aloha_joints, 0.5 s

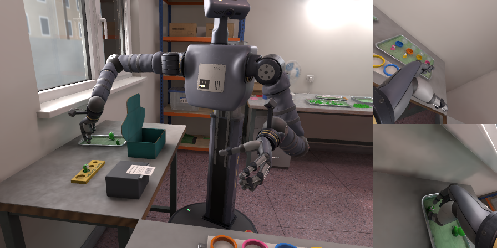R joints 86 84 -119 110 -128 88 -38, 350 -543 28, 0 0 -100, -26 -97 0, 12, tips 15 27 124, 15 66 125, 6 43 74, -10 41 66, -21 39 60. L joints -8 25 6 129 22 -46 93, 530 256 191, 68 -68 -25, -68 -72 11, 96, tips 15 12 123, 21 -106 124, 4 -106 125, -13 -107 122, -28 -104 102. Torso joints 677. Base. Camera 1069 425 467, -83 -47 -30, -50 87 2
[-0.139, 0.428, 0.113, 2.256, 0.381, -0.800, 1.625, 1.00, 0.015, 0.012, 0.123, 0.021, -0.106, 0.124, 0.004, -0.106, 0.125, -0.013, -0.107, 0.122, -0.028, -0.104, 0.102, 1.507, 1.464, -2.078, 1.915, -2.238, 1.530, -0.665, 0.13, 0.015, 0.027, 0.124, 0.015, 0.066, 0.125, 0.006, 0.043, 0.074, -0.010, 0.041, 0.066, -0.021, 0.039, 0.060, 0.677, 0.000, 0.000, 0.000]

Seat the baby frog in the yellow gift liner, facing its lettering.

[-0.139, 0.429, 0.113, 2.256, 0.381, -0.800, 1.625, 1.00, 0.015, 0.012, 0.123, 0.021, -0.106, 0.124, 0.004, -0.106, 0.125, -0.013, -0.107, 0.122, -0.028, -0.104, 0.102, 1.499, 1.458, -2.081, 1.908, -2.239, 1.520, -0.660, 0.06, 0.015, 0.029, 0.124, 0.015, 0.064, 0.126, 0.006, 0.044, 0.075, -0.010, 0.041, 0.066, -0.020, 0.039, 0.060, 0.677, 0.000, 0.000, 0.000]
